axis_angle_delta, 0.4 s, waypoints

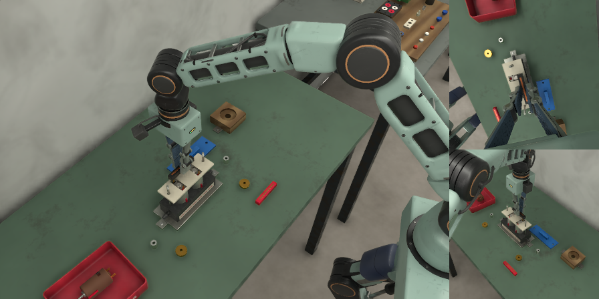R 617 -28 998, -1 0 -100, 93 -37 -1, 12. Base. Camera 333 531 1841, 19 -59 -79, -95 -31 1

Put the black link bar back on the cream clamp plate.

position: 0.1 0.0 -0.6; rotation: -0.07 -1.00 -0.05 0.2; gripper: 0.7
base: 0.0 0.0 0.0
